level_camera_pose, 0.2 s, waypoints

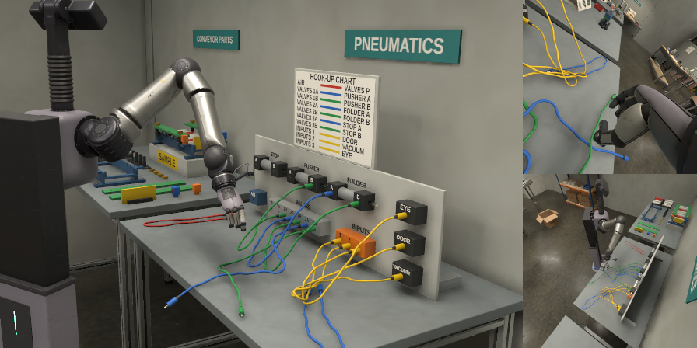R -47 496 1485, 21 98 4, 21 0 -98, 16, tips 14 19 90, 14 59 91, 5 37 62, -8 34 55. Base. Camera 1488, 0 23 97, 100 -1 0
R488624621521598504521500402016t500500500i500500500m500500500r500500500 B500500500

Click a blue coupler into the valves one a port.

R488624621520598504521500402016 B482468500
